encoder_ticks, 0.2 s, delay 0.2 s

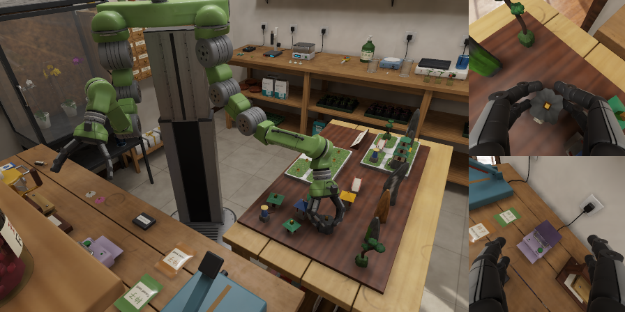R joints -11 -6 52 98 120 126 -152, 587 -162 300, 69 -13 -71, 20 -91 36, 126, tips 18 -74 147, 18 74 147, -18 74 147, -18 -74 147. L joints 46 15 33 48 43 -82 75, 564 586 52, 54 10 -84, 18 -98 0, 17, tips 18 18 143, 18 -15 142, -18 -33 146, -18 33 146. Torso joints 786. Base. Camera 1271 336 793, -83 -6 -55, -4 100 -5
1920,1979,2641,3162,3419,3476,322,126,18,-74,147,18,74,147,-18,74,147,-18,-74,147,2574,2220,2427,2595,2542,1113,2904,17,18,18,143,18,-15,142,-18,-33,146,-18,33,146,786,0,0,2048

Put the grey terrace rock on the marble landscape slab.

1920,1978,2641,3162,3419,3476,322,126,18,-74,147,18,74,147,-18,74,147,-18,-74,147,2573,2220,2430,2596,2542,1109,2907,9,18,15,142,18,-10,141,-18,-8,139,-18,9,139,786,0,0,2048
